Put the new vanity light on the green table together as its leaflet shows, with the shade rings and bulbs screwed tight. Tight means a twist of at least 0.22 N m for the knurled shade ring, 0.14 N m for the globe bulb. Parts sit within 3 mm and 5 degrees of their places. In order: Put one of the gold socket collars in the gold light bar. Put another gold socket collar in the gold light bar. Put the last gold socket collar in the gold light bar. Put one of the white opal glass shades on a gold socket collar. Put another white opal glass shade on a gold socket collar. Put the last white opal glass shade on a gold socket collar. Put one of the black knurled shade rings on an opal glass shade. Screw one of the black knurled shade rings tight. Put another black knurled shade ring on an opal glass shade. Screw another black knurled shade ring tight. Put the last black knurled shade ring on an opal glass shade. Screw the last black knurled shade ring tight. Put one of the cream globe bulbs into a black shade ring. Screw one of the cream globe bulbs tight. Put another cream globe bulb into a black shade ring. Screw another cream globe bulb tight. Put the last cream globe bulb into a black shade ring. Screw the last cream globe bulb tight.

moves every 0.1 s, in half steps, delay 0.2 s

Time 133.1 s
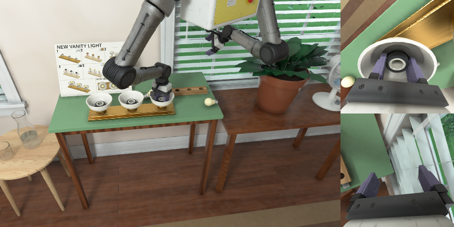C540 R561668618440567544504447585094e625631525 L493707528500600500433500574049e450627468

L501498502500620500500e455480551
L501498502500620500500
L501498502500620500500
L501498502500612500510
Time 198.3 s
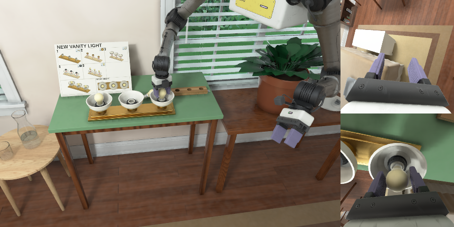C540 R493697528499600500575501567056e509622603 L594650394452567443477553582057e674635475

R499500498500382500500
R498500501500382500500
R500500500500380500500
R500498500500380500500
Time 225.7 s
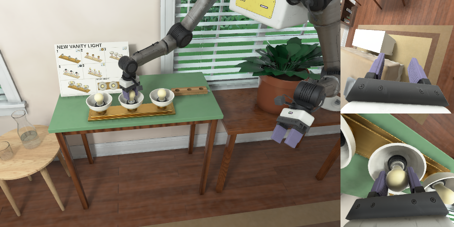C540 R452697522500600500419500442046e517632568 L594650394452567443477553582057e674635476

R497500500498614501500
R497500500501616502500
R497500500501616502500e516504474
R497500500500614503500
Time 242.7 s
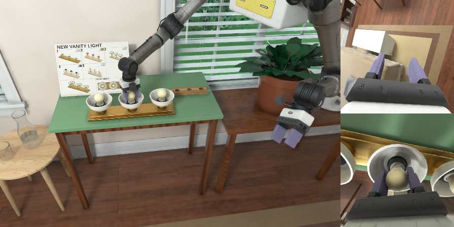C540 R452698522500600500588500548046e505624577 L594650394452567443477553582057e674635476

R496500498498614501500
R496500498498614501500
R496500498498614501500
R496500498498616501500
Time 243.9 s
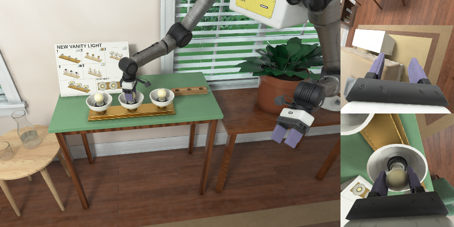C540 R452699522500600500465500406046e517631567 L594650394452567443477553582057e674635476

R496498498498616501500e517508479
R496498498498616501500
R496498498498614501500
R496498498500614503500
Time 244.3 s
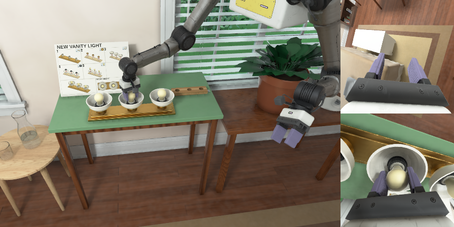C540 R452699522500600500408500462046e520633562 L594650394452567443477553582057e674635476

R496498498501616502500
R496498498498616501500
R497498500500608503500e513500476
R497498500501570502500
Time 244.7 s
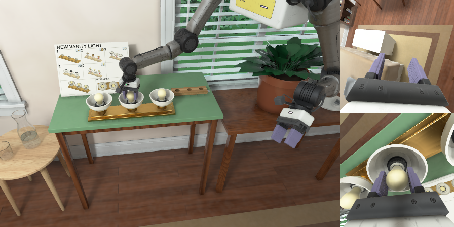C540 R452699522500600500409500541046e524633555 L594650394452567443477553582057e674635476

R497500500500534500490
R497500500500512500490
hold
hold
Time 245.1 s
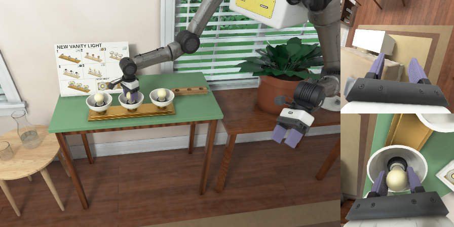C540 R452699522500600500432500573046e524633553 L594650394452567443477553582057e674635476

hold
hold
R500500500500504500511
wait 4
R500500500
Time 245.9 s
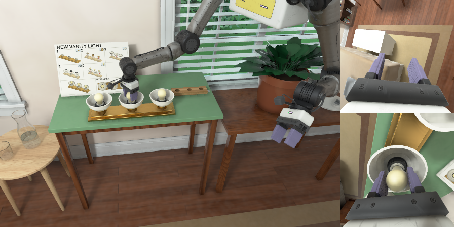C540 R452699522500600500432500574056e524633553 L594650394452567443477553582057e674635476

R500490500
R500470500
R499446506500500503500
R496422515499500508500
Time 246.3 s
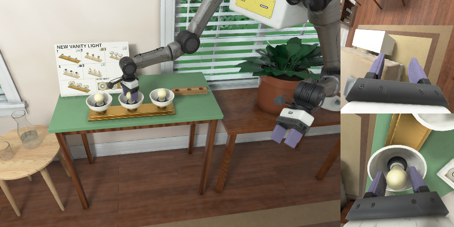C540 R451696522500600500433500574057e525634553 L594650394452567443477553582057e674635476

R490418541496500522500
R480432573494500541500e562538540
R475450600494500553537
R474458609493500559500
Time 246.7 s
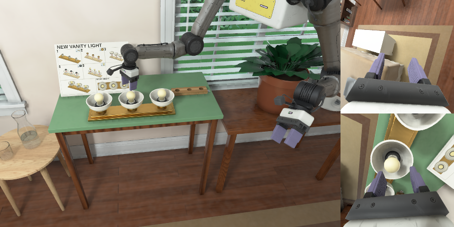C540 R449680530484599497434491574057e534639559 L594650394452567443477553582057e674635475

R472460610494500561500
R473462604493500559500
R478468587493500549500e549514570
R483476563494500536500e533508555
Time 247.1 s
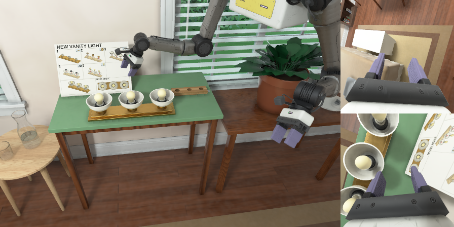C540 R444672552445583493442468575070e548646573 L594650394452567443477552582057e674635475

R489484540497500524500e521504534
Re510502515
R500498503
hold
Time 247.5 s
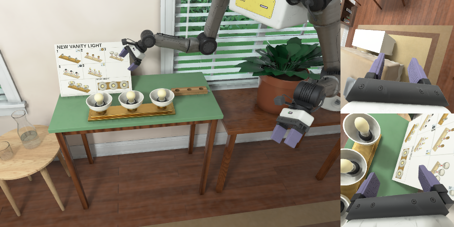C540 R442668561431572491449460576094e553647581 L594650394452567443477553582057e674635475

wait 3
R500502500
R501504502
hold
hold
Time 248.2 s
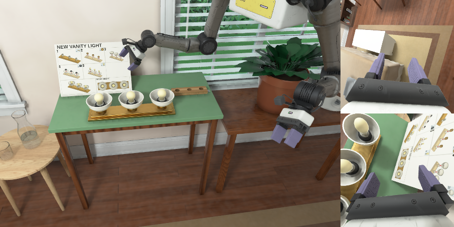C540 R442668561431572491449460576094e553647581 L594650394452567443477553582057e674635475

hold
hold
hold
hold
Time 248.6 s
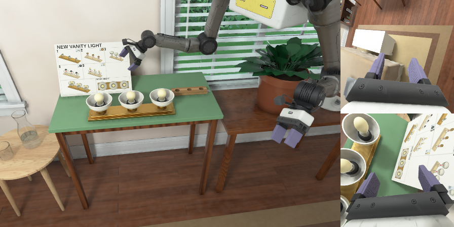C540 R442669561431572491449460576094e553647581 L594650394452567443477553582057e674635475

hold
hold
hold
hold
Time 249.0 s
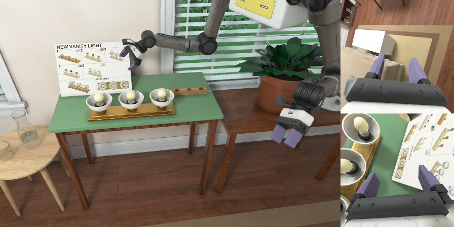C540 R442669561431572491449460576094e553647581 L594650394452567443477553582057e674635475

done
